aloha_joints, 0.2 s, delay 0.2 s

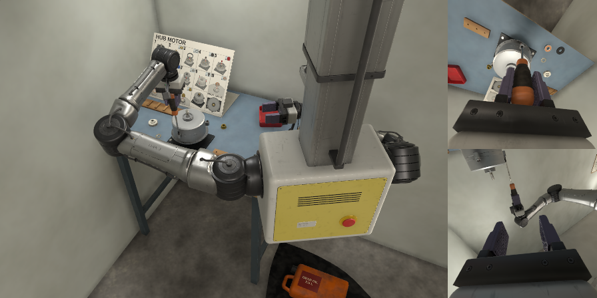R joints 47 27 -56 111 110 -33 -48, 452 63 1008, -3 100 0, -100 -3 0, 56. L joints 97 66 -81 100 96 -104 21, 495 407 1068, 0 0 -100, 24 97 0, 29. Torso joints 272. Base. Camera -668 272 1922, 72 -3 -69, -8 -100 -4
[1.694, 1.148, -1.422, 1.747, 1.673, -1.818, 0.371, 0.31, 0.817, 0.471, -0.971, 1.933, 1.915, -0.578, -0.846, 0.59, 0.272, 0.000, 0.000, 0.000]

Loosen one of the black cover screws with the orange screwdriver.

[1.702, 1.146, -1.439, 1.758, 1.669, -1.803, 1.339, 0.24, 0.816, 0.471, -0.971, 1.933, 1.916, -0.578, -0.848, 0.59, 0.273, 0.000, 0.000, 0.000]
